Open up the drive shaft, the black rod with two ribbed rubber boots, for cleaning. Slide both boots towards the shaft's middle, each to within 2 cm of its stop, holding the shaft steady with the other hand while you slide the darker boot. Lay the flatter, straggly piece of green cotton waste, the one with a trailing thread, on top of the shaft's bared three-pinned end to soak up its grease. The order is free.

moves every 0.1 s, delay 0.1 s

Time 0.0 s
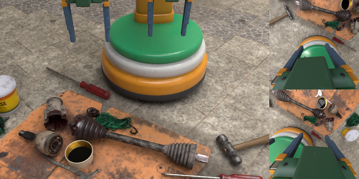C541 R470588399499600500400499498080e436528437 L521588409499600500400499499080e572532415

hold
R501500499500499500500 L501500499500502500500
R503500498500498500500 L502500496499504500500
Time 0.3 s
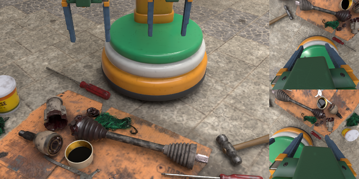C541 R470588399499600500400499497080e436528437 L521588408499600500400499501080e572532415

R507499496499495501500 L505499492498508501500
R511499493499492501497 L508499487498513501496
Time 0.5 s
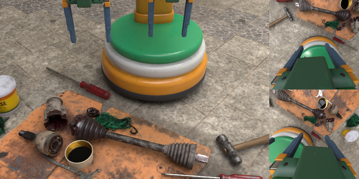C541 R471588398499600500400499494080e437529436 L522588407499600499400499506080e573531414

R515499490499490502500 L510499481497518501500
R519499487498487502497 L513499475496523501500
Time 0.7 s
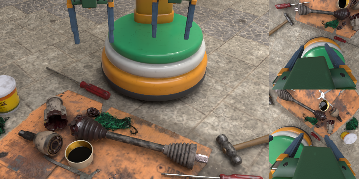C541 R476587395497600499401497484074e440530433 L525588401497600496403498524076e576529413

R524498484498484502500 L515499472496527501500
R528498482498481502497 L515498472496528501495
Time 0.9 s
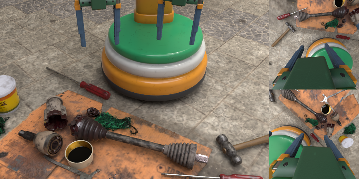C541 R480587392496600498403495474074e445532428 L527588397496600495408498539076e580525411

R530499480497479502500 L516498471495529502500
R531499479497479502500 L516498471495529502500
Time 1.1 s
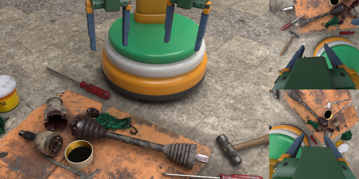C541 R486587388494600495409493459071e450532423 L531587390493599492419499559071e584522410

R531498479497479502500 L516498471495529501500
R531498479497479502495 L515498471494529501495
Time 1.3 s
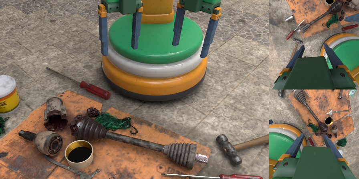C541 R493586383493599493417490445071e456532418 L534587383490599491434500575071e587519409

R532498479497478502500 L515498471494529502500
R532498479497478502500 L515498471495529501500
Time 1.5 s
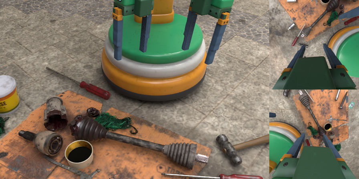C541 R500586378492599490428487432066e463530413 L537586377486598490452503588066e589516408

R531499479497479502500 L515498471495529501500
R531499479497479501496 L515498472494529501496
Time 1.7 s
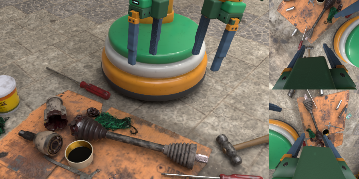C541 R507586373491599487440484421066e470528410 L541586370483598490473505596066e590514408

R529498481497480501500 L515498472494528501500
R525498483497483501500 L514498473495527501500
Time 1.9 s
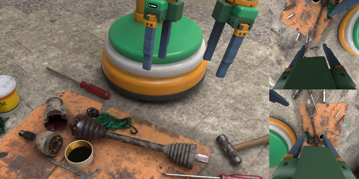C541 R513585369491598485453482413062e476526407 L544585364479597490494509599062e590513407

R521499486497486501500 L512498477496524501500
R517500489498489500500 L510499482496520501500
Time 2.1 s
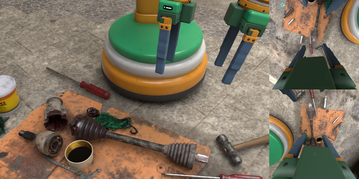C541 R519585365491598482465480408062e481523406 L548585358476597492517513598062e588512405

R512500493499492499500 L506499487497515501500
R508499495499495499497 L504499491498509500497
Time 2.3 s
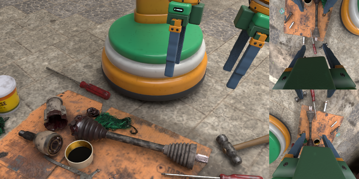C541 R521585364492598482470480407062e484522405 L549585355474596493525514596062e586512404

R504500498499497500497 L502500496498504499497
L500500500
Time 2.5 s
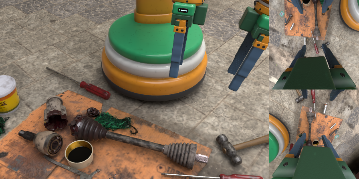C541 R522585363492598481472479406059e485521405 L549585354474596492528515595059e585512404

hold
L500500500500500500500
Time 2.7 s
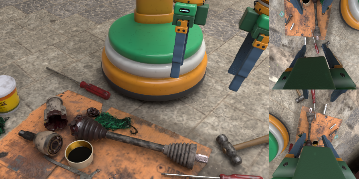C541 R522585363492598481472479406059e485521405 L549585354475596492528515595059e585512404

hold
hold
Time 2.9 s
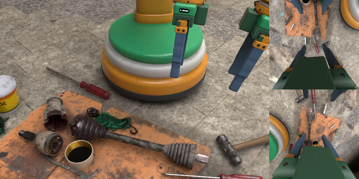C541 R522585363493598481472479406059e485521405 L549585354474596492528515595059e585512404

L499499501
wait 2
R499499501
hold
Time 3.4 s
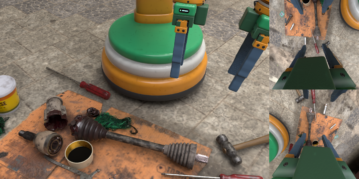C541 R522585363493598481472479406059e485522405 L549585354474596492528515595059e585512404

hold
hold
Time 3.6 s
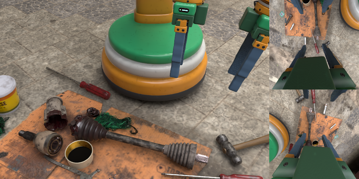C541 R522585363493598481472479406059e485522405 L549585354474596492528515595059e585512404

L500499501
R500499500e499503498 Le502500499
Re497507497 Le504503499
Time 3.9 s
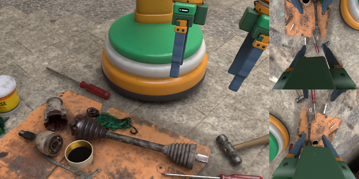C541 R522585363493598480472479406059e484522405 L549585354475596492528515595059e585512403

Re497509497 Le504507499
Re497511497 Le504508499
